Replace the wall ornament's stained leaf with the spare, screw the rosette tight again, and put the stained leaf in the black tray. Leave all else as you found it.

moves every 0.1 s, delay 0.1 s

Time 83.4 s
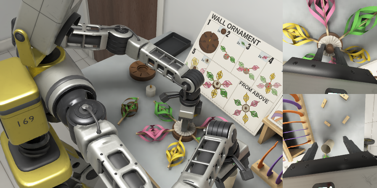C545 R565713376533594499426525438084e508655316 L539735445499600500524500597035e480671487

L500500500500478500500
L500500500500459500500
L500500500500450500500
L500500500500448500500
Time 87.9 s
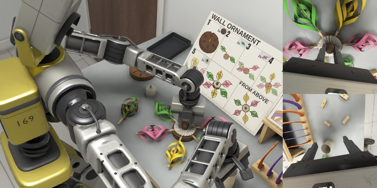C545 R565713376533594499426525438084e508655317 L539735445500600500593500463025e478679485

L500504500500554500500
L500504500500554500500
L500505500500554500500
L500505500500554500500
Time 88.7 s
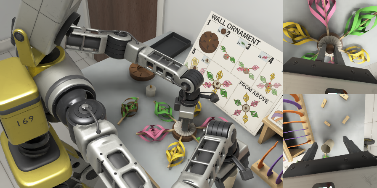C545 R565713376533594499426525438084e508655317 L539735445501600500459500409025e479675486

L500505501500554500500
L500505501500554500500
L500505501500554500500
L500505501500554500500
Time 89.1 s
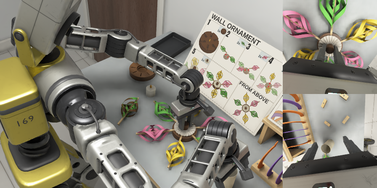C545 R565713376533594499426525438084e508655317 L539735445501600500406500467025e480674487

L500505501500554500500
L500505501500554500500
L500505501500554500500
L500505501501554500500
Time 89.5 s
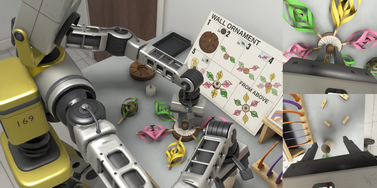C545 R565713376533594499426525438084e508655317 L539735445500600499411500546025e480672487

L500505501501554500500
L500505501500554500500
L500505501500554500500
L500505501500552500500
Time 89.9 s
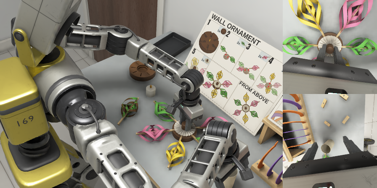C545 R565713376533594499426525438084e508655317 L539735445500600499472501596025e480670487

L500505501500539500500
L500504500500525500500
L500502500500513500500
L500501500500504500510
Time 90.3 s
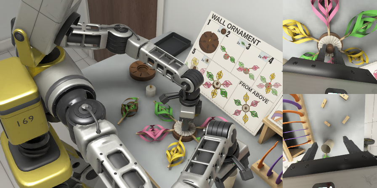C545 R565713376533594499426525438084e508655317 L539736445500600500523500597025e481670487

L500500500
hold
hold
L500500500500496500500
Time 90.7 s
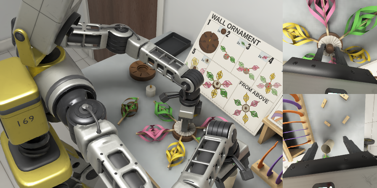C545 R565713376533594499426525438084e508655317 L539735445500600500524500597035e481670487

L500500500500478500500
L500500500500459501500e499504499
L500501500500450501500
L500501500500448500500
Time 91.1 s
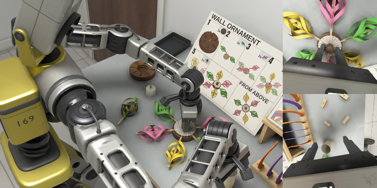C545 R565713376533594499426525438084e508655317 L539735445499600499482501598035e480671487

L500500500501447500500
L500500500500447500500
L500500500500448500500
L500500500500448500500e498507500
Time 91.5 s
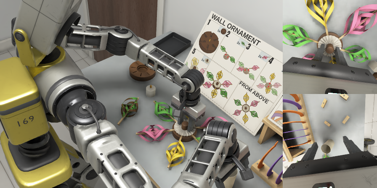C545 R565713376533594499426525438084e508655316 L539736445500600499417500556035e480672487

L500500500500448500500
L500500500500448500500
L500500500500448500500
L500501500500448500500
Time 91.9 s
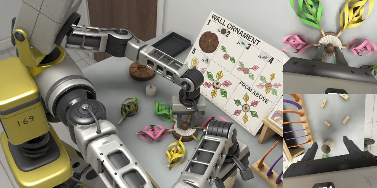C545 R565713376533594499426525438084e508655316 L539735445500600499402500481035e480674487

L500501500501447500500
L500500500501447500500
L500499500500448500500
L500500500500448500500
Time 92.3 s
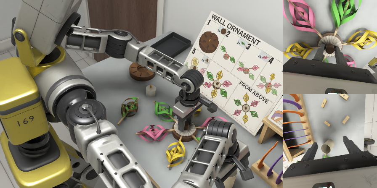C545 R565713376533594499426525438084e508655316 L539736445500600500445500416035e479675486

L500501500500448500500
L500500500500448500500
L500500500500448500500
L500500500501447500500e498506497
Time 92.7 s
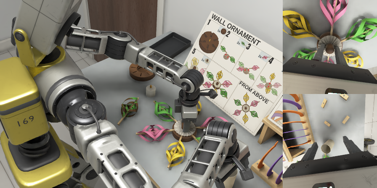C545 R565713376533594499426525438084e508655317 L539736446500600500521500402035e479677486

L500500500501447500500
L500500500500448500500
L500500500500448500500
L499500500500448500500
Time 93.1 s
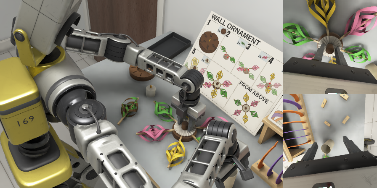C545 R565713376533594499426525438084e508655317 L539735446500600500584500446035e478679485

L500500500500448500500
L500500500500448500500
L500500500500448500500e498508495
L500500499500451500500
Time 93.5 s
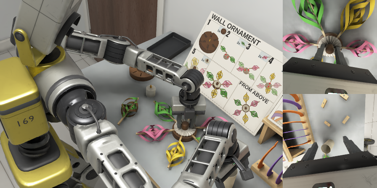C545 R565713376533594499426525438084e508655317 L539735446500600500598500522035e478682484

L500500500500469500500
hold
hold
hold
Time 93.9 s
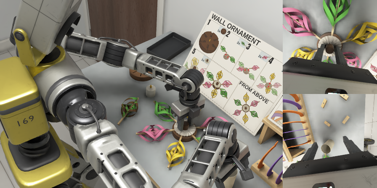C545 R565713376533594499426525438084e508655317 L539735446500600500583500556035e477683483

L500500500500500500465
hold
hold
hold
hold
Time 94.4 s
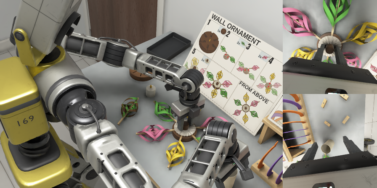C545 R565713376533594499426525438084e508655317 L539735446500600500583500556025e477683483

hold
L500501500500504500500
L500504500500512500500
L500505500500525500500
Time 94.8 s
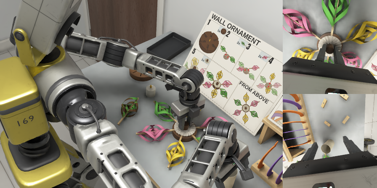C545 R565713376533594499426525438084e508655317 L539735446500600500587500549025e477682483

L500505500500540500500
L500505500500550500500
L500505500500554500500
L500505500500554500500
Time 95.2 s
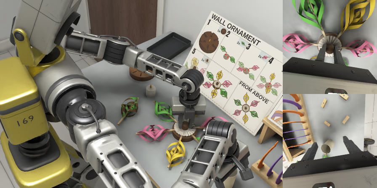C545 R565713376533594499426525438084e508655317 L539736446500600500598500483025e478680484

L499505500500554500500
L499505500500554500500
L499505500500554500500
L499505500500554500500
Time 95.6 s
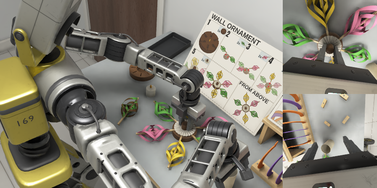C545 R565713376533594499426525438084e508655317 L539736446500600500555500417025e479677485

L499505500500554500500
L499505500500554500500
L499505500500554500500e500501501
L499505500500554501500e500501499
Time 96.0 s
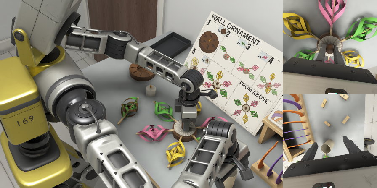C545 R565713376533594499426525438084e508655317 L539736445501600500478500402025e479676486

L499505501500554501500
L499505501500554500500
L499505501500554500500
L499505501501554500500
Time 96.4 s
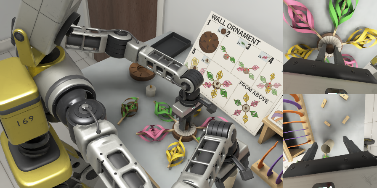C545 R565713376533594499426525438084e508655317 L539736445501600499414500449025e480674487

L499505501501554500500
L499505501500554501500
L500505501500554501500
L500505501501554500500
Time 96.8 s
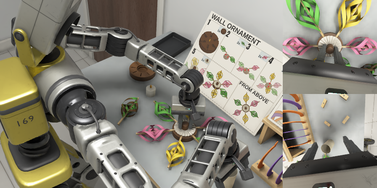C545 R565713376533594499426525438084e508655317 L539736445500600499404500527025e480672487

L500505501501554500500
L500505501500554500500
L500505501500554500500
L500505501500554500500
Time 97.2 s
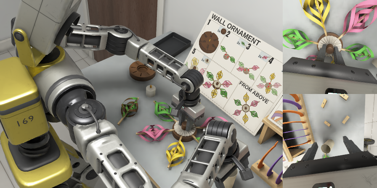C545 R565713376533594499426525438084e508655317 L539736445500600499453500588025e480671487

L500505501500554500500
L500505501500546500500
L500505501500532500500
L500504500501518500500
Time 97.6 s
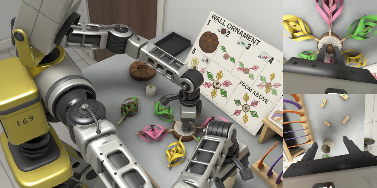C545 R565713376533594499426525438084e508655317 L539736445500600499517501599025e481670487

L500502500501508500500
L500501500500502500510
hold
L500500500
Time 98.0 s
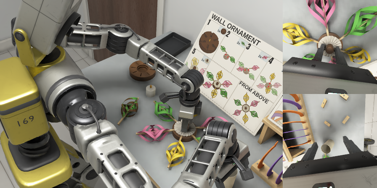C545 R565713376533594499426525438084e508655317 L539736445500600500524500597035e481670487

hold
L500500500500489500500e499505500
L500500500500468500500
L500500500500452500500
L500500500500448500500
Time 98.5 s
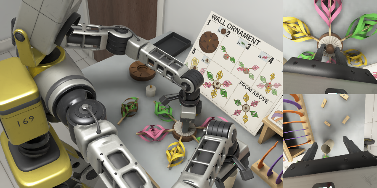C545 R565713376533594499426525438084e508655317 L539736445500600500492500600035e480671487

L500501500500448500500
L500500500500448500500
L500500500500447500500
L500500500500447500500
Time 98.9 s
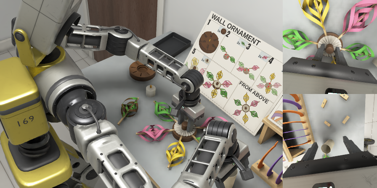C545 R565713376533594499426525438084e508655316 L539736445500600500423500564035e480672487

L500500500500448500500
L500500500500448500500
L500500500500448500500
L500500501500448500500
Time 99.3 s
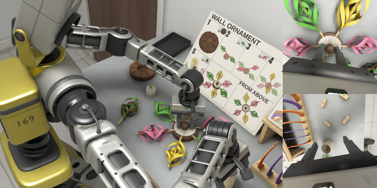C545 R565713376533594499426525438084e508655316 L539736445500600500400500490035e480673487

L500500501500447500500
L500501500500447500500e498507499
L500501499500448500500
L500500500500448500500
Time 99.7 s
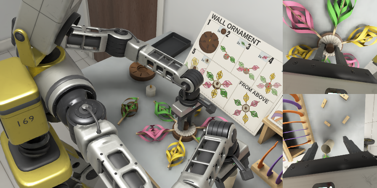C545 R565713376533594499426525438084e508655316 L539736446500600500437500422035e479675487

L500500500500448500500
L500500500500448500500
L500500500500447500500
L500500500501447500500
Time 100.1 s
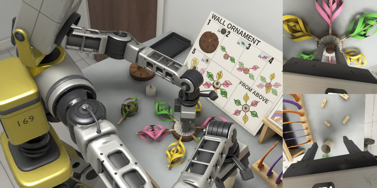C545 R565713376533594499426525438084e508655317 L539736446500600500511500401035e479677486

L500500500501448500500
L500500500500448500500
L500500500500448500500e498507497
L500500500500448500500
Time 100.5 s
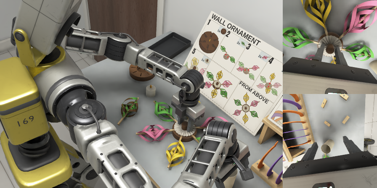C545 R565713376533594499426525438084e508655317 L539736446500600500579500438035e478679485

L500500500500448500500
L500500500500447500500
L500500500500447500500
L500500499500448500500
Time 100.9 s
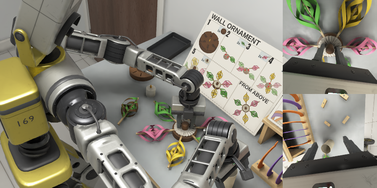C545 R565713376533594499426525438084e508655317 L539736446500600500599500513035e478681484

L500501499500460500500
L500500500500481500500
L500500500500495500500
L500500500
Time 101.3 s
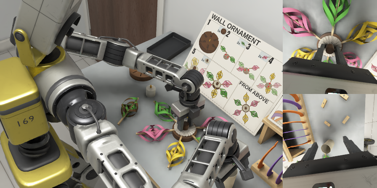C545 R565713376533594499426525438084e508655317 L539736446500600500583500556035e478682484

hold
L500500500500500500465
hold
hold
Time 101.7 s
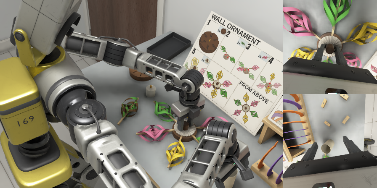C545 R565713376533594499426525438084e508655317 L539736446500600500582500557025e478682484

hold
L500501500500505500500
L500504500500512500500
L500505500500524500500
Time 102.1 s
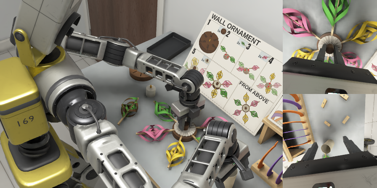C545 R565713376533594499426525438084e508655317 L539736446500600500587500550025e478681484

L500506500500540500500
L500506500500549500500
L500506500500552500500
L500506500500553500500e500500501
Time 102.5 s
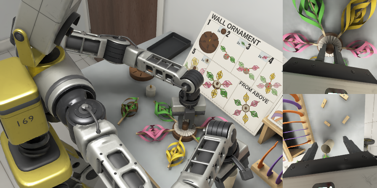C545 R565713376533594499426525438084e508655317 L539736446500600500599500485025e478679485

L500506500500553500500e500500501
L500506500500553500500e500499502
L499506500500553500500e500499502
L499506500500552500500
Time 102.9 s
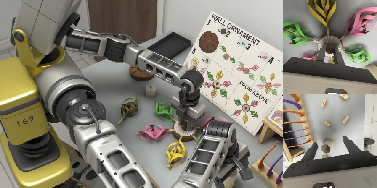C545 R565713376533594499426525438084e508655317 L539736445501600500558500419025e479678485

L499506500500552500500
L499506500500553500500
L499506500500553501500
L499506500500553501500
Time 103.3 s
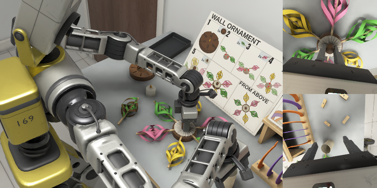C545 R565713376533594499426525438084e508655317 L539736445501600500484500401025e479676486

L499506501500553500500
L499506501500553500500
L499506501501552501500
L499506501501552501500
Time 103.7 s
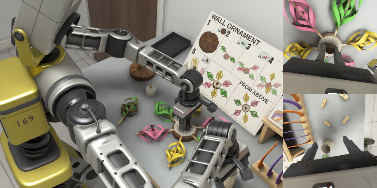C545 R565713376533594499426525438084e508655317 L539736445501600500418500442025e480674486

L499506501500553500500
L500506501500553500500
L500506501500553501500
L500506501500553500500
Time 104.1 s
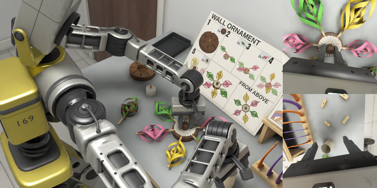C545 R565713376533594499426525438084e508655317 L539736445500600499402500518025e480672487

L500506501500552500500
L500506501501552500500
L500506501501553500500e500503498
L500506501500553500500
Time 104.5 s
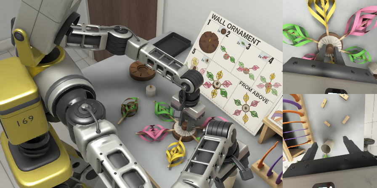C545 R565713376533594499426525438084e508655317 L539736445500600500443500582025e480671487

L500506501500553501500
L500506501500545501500
L499505501501532500500
L500504501500519500500
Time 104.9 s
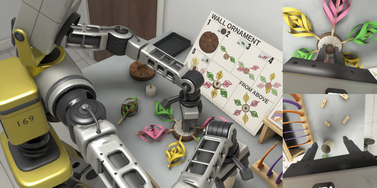C545 R565713376533594499426525438084e508655317 L539737445500600500503500600025e480671486

L500502500500509500500
L500502500500507500500
L500501500500512500500
L500500500500513500500
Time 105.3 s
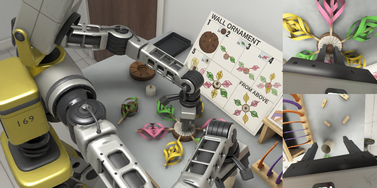C545 R565713376533594499426525438084e508655317 L539737445500600500518500598024e481671486

L500499500
L500498500500502500511
hold
L500499500
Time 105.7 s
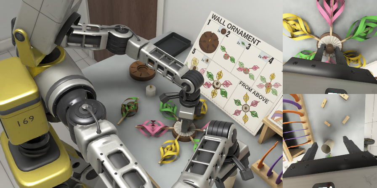C545 R565713376533594499426525438084e508655316 L539736445500600500525500597035e481670487

hold
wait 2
L500500500500500500531
hold
hold
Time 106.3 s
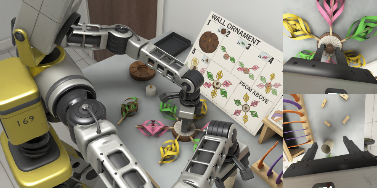C545 R565713376533594499426525438084e508655317 L539736445500600500524500597065e481670487

hold
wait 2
L500497500
L500492500
L499485501
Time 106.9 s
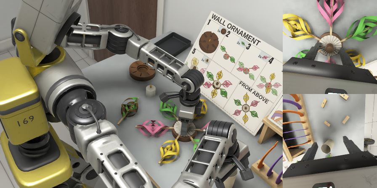C545 R565713376533594499426525438084e508655317 L539734445500600500525500597066e481669487

L498479501500499499500
L495476502500495497519
L489475504500491494500
L480477508500484491500
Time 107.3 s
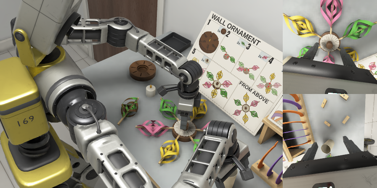C545 R565713376533594499426525438084e508655317 L536724446505600500517499598085e480664494

L470482511498477489500e483496545
L462487514497472488500e479501545
L457492515496469490500
L454496516496467493500
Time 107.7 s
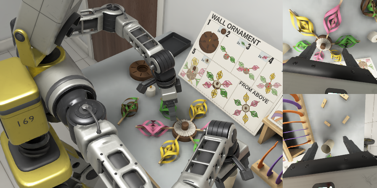C545 R565713376533594499426525438084e508655317 L521718452522598502478503597085e472663513

L451501518498466496500
L451505518501466497500
L452510518505466498500
L456514518508468498500e499506500
